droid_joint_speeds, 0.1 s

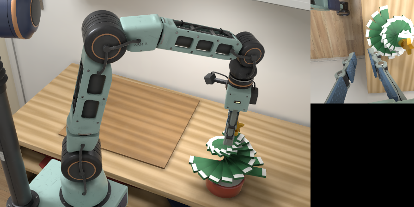R joints 58 6 4 99 -1 74 -155, 276 -342 357, 0 0 -100, 98 20 0, 30. Torso joints 410. Base. Camera -583 -447 1105, 73 29 -61, 39 -92 4

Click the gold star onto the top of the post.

done
